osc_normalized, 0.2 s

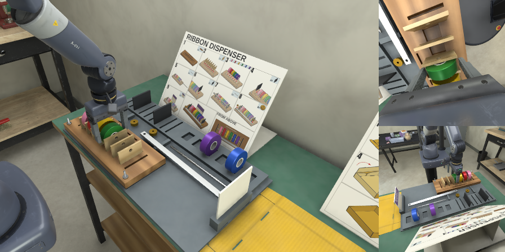R 431 105 77, 0 0 -100, -100 0 0, 83. Base. Camera 121 -549 637, 55 56 -61, 72 -70 1

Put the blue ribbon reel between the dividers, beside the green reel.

[0.044, -0.069, 0.193, 0.000, 0.000, 0.000, -0.51, 0.000, 0.000, 0.000]
